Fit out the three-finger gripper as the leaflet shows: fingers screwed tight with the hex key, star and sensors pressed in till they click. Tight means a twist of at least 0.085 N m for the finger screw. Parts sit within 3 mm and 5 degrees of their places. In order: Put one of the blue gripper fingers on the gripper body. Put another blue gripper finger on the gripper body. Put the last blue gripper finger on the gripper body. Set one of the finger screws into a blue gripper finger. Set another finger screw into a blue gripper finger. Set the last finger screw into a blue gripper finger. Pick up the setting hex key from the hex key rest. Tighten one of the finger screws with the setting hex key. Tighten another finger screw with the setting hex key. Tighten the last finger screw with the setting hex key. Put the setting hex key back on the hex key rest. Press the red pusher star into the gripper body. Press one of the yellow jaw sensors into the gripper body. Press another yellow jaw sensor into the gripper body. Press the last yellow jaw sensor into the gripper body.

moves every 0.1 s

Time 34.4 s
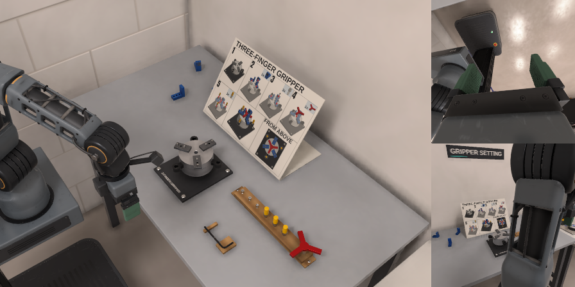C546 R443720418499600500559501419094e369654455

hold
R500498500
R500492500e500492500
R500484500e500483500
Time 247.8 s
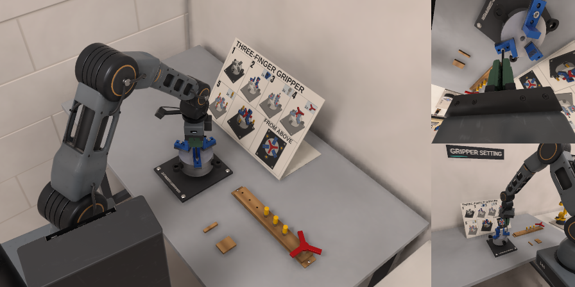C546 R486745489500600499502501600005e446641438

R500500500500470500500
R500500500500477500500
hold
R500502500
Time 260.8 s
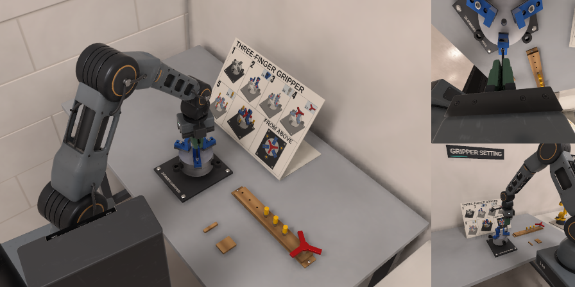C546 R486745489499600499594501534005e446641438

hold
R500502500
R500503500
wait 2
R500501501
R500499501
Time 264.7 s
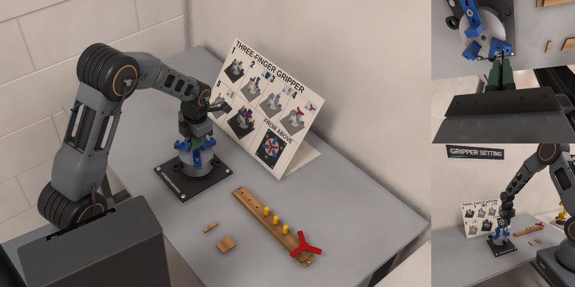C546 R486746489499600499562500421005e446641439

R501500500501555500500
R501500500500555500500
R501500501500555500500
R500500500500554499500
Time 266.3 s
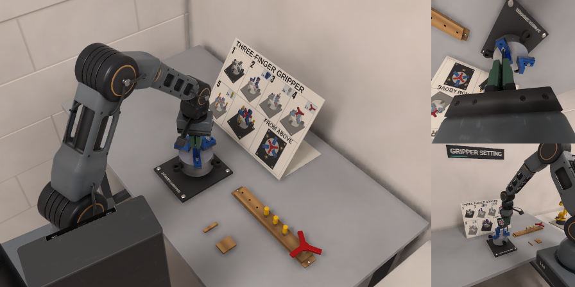C546 R486744489499600500401500516005e446640438

R500500500500442500500
R500500500500442500500
R500500500500442500500
R500500500500441500500
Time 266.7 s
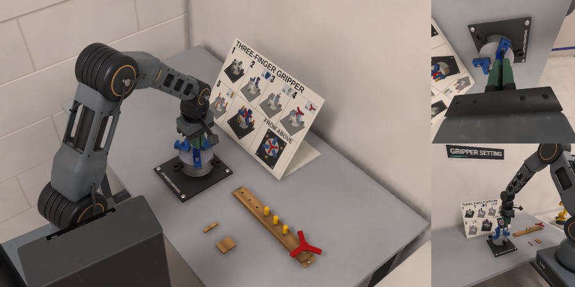C546 R486745489500600500424499434005e446640438

R500500500500441500500
R500500500500441500500
R500500500500441500500
R500500500500441500500
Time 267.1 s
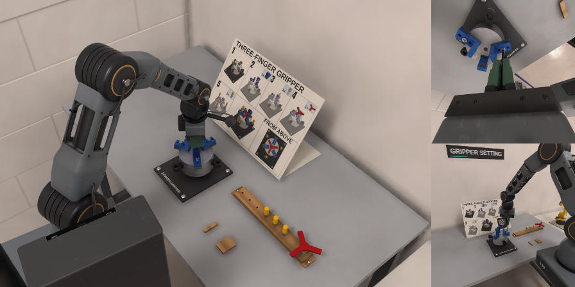C546 R486745489499600500514500401005e446640438

R500500500500442500500
R500500500500441500500
R500500500500441500500
R500500500500441500500
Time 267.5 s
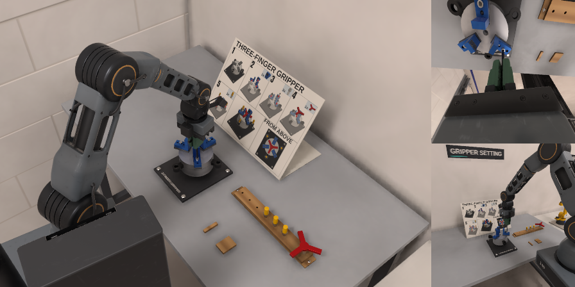C546 R486745489499600500585501448005e446641438

R500500500500441500500
R500500500500441500500
R500499500500441500500
R500499500500441500500
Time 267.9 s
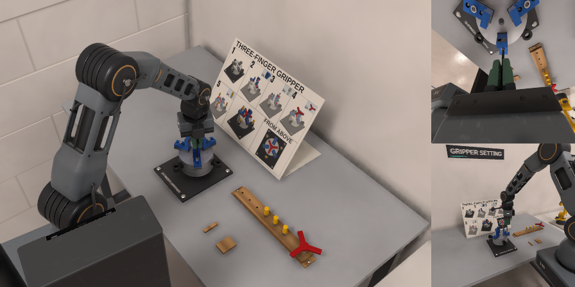C546 R486745489499600499597501523005e446641438

R500500500500441500500
R500500500501442500500
R500500500501441500500
R500500500500441500500
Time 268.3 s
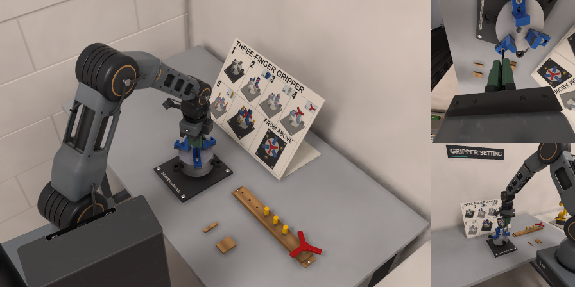C546 R486745489499600500544501590005e446641438

R500500500500445500500
R500503500500466500500
R500505500
hold
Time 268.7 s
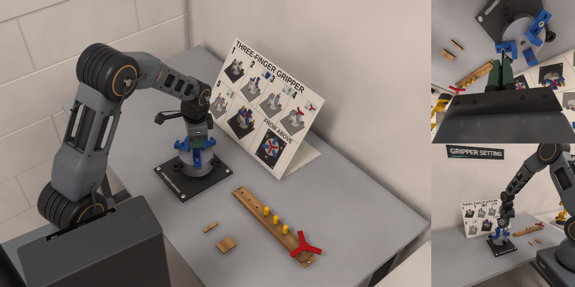C546 R486745489499600499481501598005e447641439

R500501500500500500500
hold
hold
R500501500500525500500
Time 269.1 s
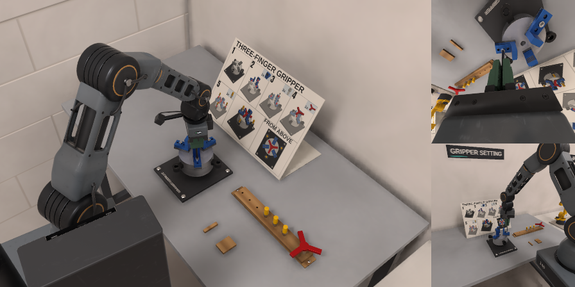C546 R486746489499600499486501599005e447641439

R500501500500549500500
R500500500500558500500
R500500500500559500500
R500500500500558500500
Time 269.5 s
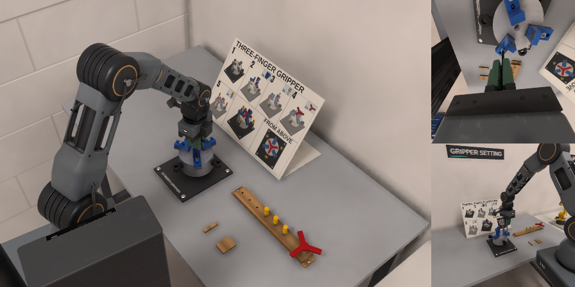C546 R486746489499600499557501582005e447641439

R500500500500559500500
R500500500500559500500
R500500500500558500500
R500500500499558500500
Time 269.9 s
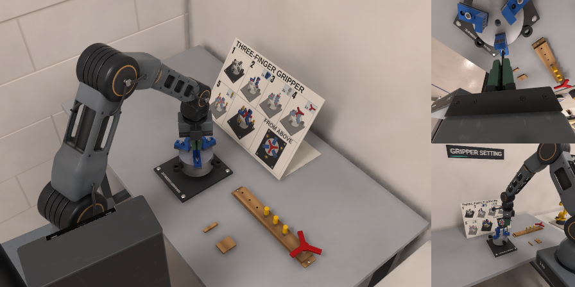C546 R486746489499600500600501497005e446641438

R500500500499559500500
R500500500500559500500
R500500500500558500500
R500500500500559500500
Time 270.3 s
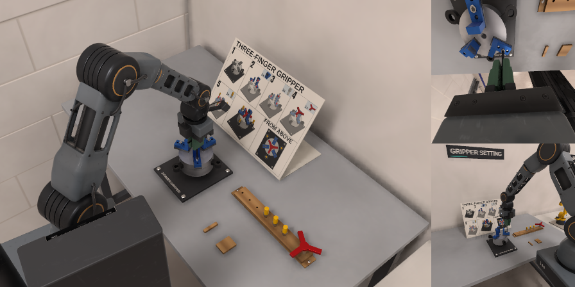C546 R486746489499600499561500421005e446641439

R500500500500559500500
R500500500500559500500
R500500500500559500500
R500500500500559500500
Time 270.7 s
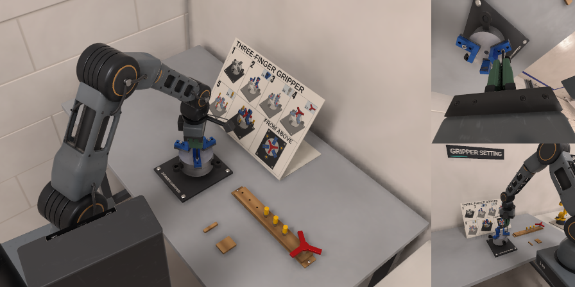C546 R486746489499600500477499403005e446641439

R500500500500559500500
R501500500500559500500
R501500500500559500500
R500500500499558500500
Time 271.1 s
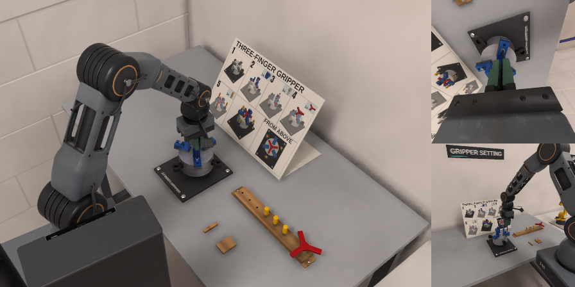C546 R486746489499600500410499457005e447641439

R500500500499559500500
R500500500500559499500
R500499500500555499500
R500498500500534500500
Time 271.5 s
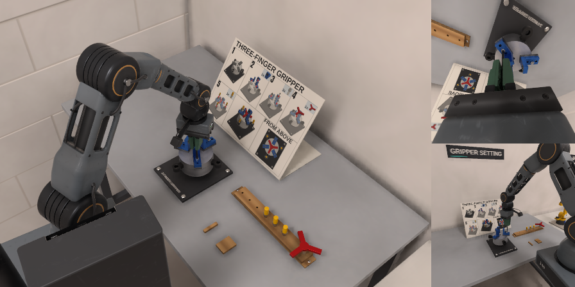C546 R486746489499600499407500536005e446641439

R500496500500508500500
R500496500500477500500
R500498500500453500500
R500500500500444500500
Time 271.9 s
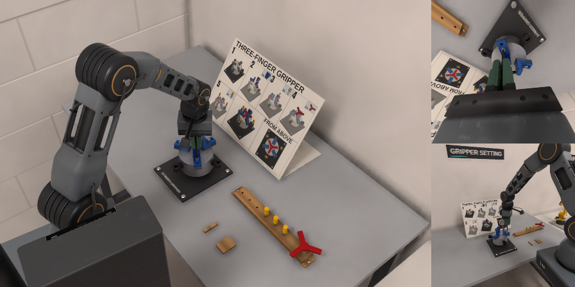C546 R486745489499600499400499494005e446641438

R500500500500442500500
R500500500500442500500
R500500500500442500500
R500500500500442500500
